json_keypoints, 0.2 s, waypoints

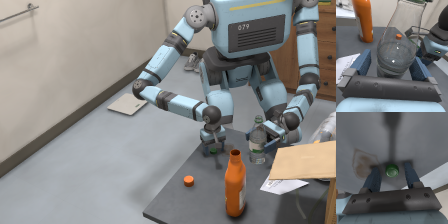R 535 -366 17, 0 0 -100, 10 -100 0, 58. L 645 -217 96, 31 -94 -14, -95 -31 0, 94. Camera 1666 -702 979, -83 12 -54, 21 97 -11
{"right": {"points": [534.1, -365.6, 137.1, 530.8, -326.7, 17.1, 538.3, -404.4, 17.1]}, "left": {"points": [608.3, -104.2, 111.9, 591.3, -234.9, 95.5, 699.6, -199.3, 95.7]}}

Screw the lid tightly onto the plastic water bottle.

{"right": {"points": [534.6, -366.5, 137.0, 533.2, -347.5, 17.0, 536.9, -385.4, 17.0]}, "left": {"points": [608.2, -104.5, 111.1, 610.2, -229.0, 94.7, 680.5, -205.9, 94.8]}}
